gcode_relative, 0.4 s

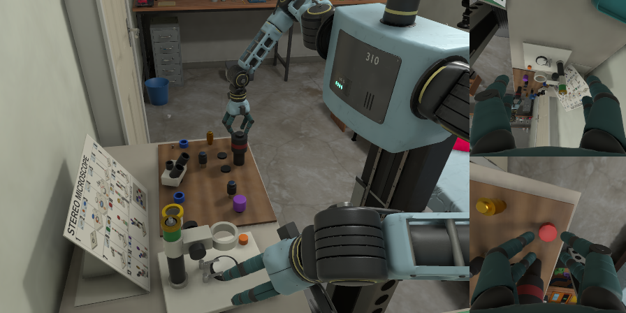R 187 -519 90, -1 1 -100, -100 -4 1, 38, tips 19 -27 131, 19 27 131, -19 27 131, -19 -27 131. L 444 273 348, 6 -54 -84, 99 12 0, 112, tips 19 66 131, 19 -66 131, -19 -66 131, -19 66 131. Base. Camera 623 567 811, -29 -75 -59, -93 36 1

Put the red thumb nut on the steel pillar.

T1 G91 G1 X-0.9 Y-0.8 Z-11.7 A0.0 B0.0 C0.0 S37.9
T2 G91 G1 X0.4 Y-0.3 Z-0.1
